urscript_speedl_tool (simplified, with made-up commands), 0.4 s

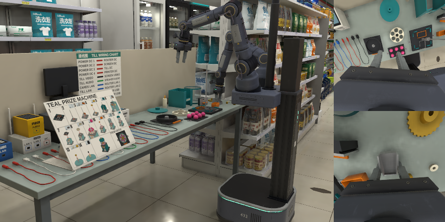R 423 493 2566, -6 100 5, 65 0 76, 44. L 91 135 2079, -12 98 17, 81 0 58, 41. Base. Camera 518, 0 22 98, 100 -1 0

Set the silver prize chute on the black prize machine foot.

right: speedl(in_tool([-0.007, -0.023, -0.102, 0.00, 0.00, -0.01]), a=5)
right: rq_move(177)
left: speedl(in_tool([0.000, 0.000, 0.000, 0.00, 0.00, 0.00]), a=5)
left: rq_move(161)
set_base([0.000, 0.000, 0.000])
